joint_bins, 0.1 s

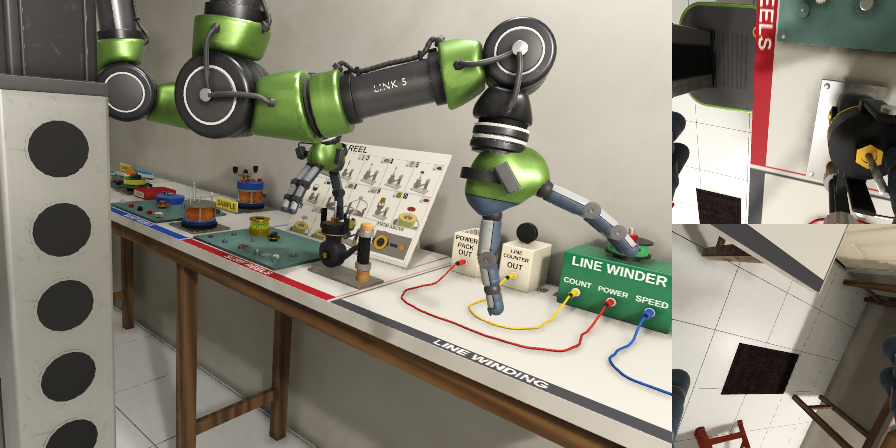R joints 61 -12 118 -8 -111 -2, 235 -555 185, 19 -55 -82, 46 -68 56, 126, tips 0 -75 146, 12 74 147, -12 74 147. L joints -34 0 100 -15 -76 -146, 421 9 137, -21 0 -98, 98 0 -21, 126, tips 0 79 144, 12 -74 147, -12 -73 147. Torso joints 789. Base. Camera -327 -747 338, 72 67 -21, 69 -72 7

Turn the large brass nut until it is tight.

128 128 128 128 128 128 255 128 128 128 128 128 128 128 128 128 126 128 128 127 128 130 255 128 127 128 128 128 128 128 128 128 128 128 128 128
